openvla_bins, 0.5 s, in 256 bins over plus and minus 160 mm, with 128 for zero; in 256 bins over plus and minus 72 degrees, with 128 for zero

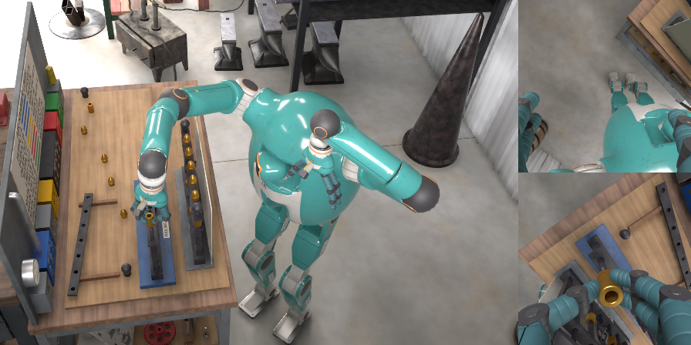R -299 129 1611, -16 63 76, -93 -36 10, 8, tips 0 -11 142, 12 13 145, -12 14 145. L 145 42 1566, -6 68 74, -78 -49 39, 126, tips 0 75 145, 12 -74 147, -12 -74 147. Base. Camera 2446, 6 -68 -73

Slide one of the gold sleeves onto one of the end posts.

127 140 140 128 128 128 0 128 127 129 128 128 128 128 127 127 128 128 128 128 128 128 255 128 128 128 128 128 128 128 128 128 128 128 128
